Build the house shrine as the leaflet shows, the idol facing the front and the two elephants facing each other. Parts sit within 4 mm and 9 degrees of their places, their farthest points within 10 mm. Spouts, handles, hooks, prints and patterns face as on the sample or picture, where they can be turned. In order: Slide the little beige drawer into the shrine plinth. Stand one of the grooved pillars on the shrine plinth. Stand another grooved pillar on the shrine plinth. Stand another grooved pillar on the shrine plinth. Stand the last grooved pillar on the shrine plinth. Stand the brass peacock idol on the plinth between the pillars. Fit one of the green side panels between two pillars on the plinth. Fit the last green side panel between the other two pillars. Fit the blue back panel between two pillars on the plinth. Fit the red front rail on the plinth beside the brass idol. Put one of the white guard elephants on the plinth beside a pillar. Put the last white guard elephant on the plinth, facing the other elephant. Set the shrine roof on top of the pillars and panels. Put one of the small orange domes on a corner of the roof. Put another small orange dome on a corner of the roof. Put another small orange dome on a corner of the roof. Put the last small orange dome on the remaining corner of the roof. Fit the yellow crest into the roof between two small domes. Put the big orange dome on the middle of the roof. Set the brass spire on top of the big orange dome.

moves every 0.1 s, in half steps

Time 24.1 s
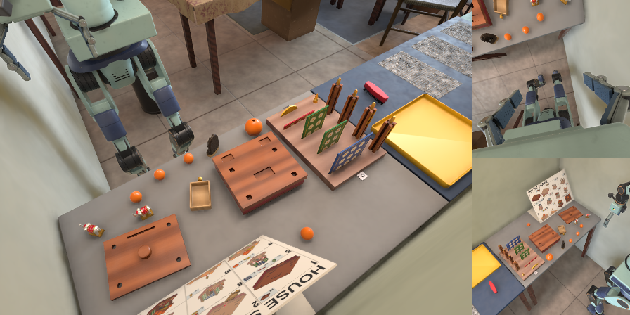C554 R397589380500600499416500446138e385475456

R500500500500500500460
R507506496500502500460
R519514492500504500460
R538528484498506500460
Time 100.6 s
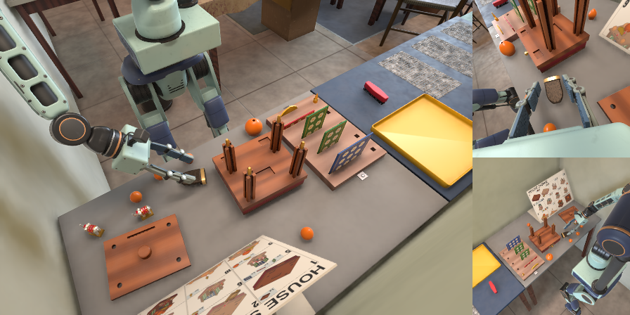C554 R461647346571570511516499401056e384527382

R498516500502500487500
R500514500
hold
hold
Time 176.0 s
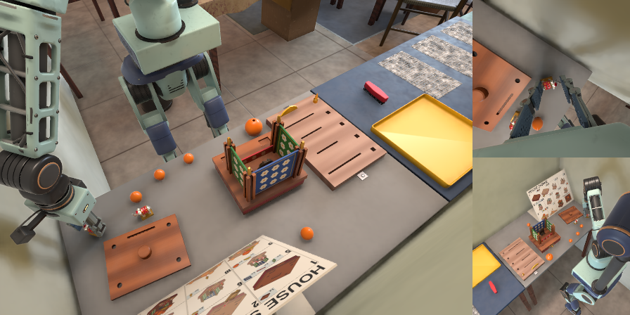C554 R402654309483598503404482521045e440522362

hold
hold
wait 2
R500490500
R500478502
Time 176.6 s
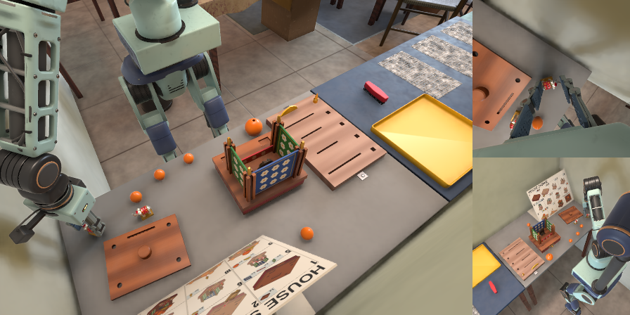C554 R402653309483598503404482521044e440521362

R503462505500498500500
R511454512
R529456531498496500500
R545464550498492498500
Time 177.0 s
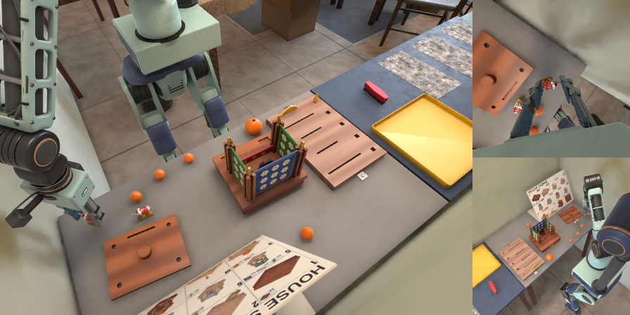C554 R407644314483598502403483519044e442513368

R558474566500490500500
R566484572500490500500
R571488575500490500500
R573488575498488498500
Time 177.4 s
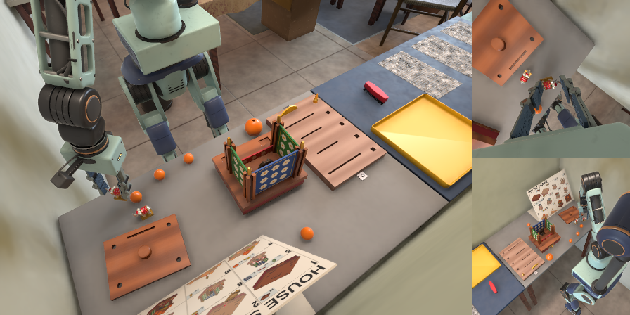C554 R422640329482598498402483511044e450501378

R576490570498488500500
R579492567500486500500
R584492562500486500500
R587492556498484500500
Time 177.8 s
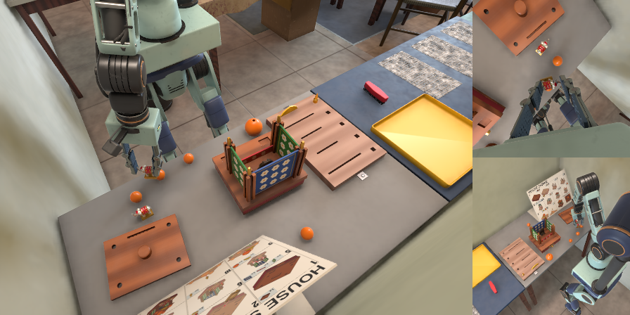C554 R439638343483598495402483501044e460494389

R590494551496484501500
R593494546496484501500
R594494540496482501500
R596496538496480501500
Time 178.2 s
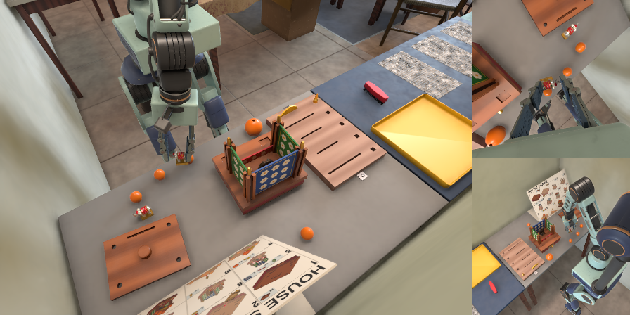C554 R460637352483598489402481488044e471491400

R597496537496482501500
R597496535496482503500
R595496536496482503500
R599496537496482503500
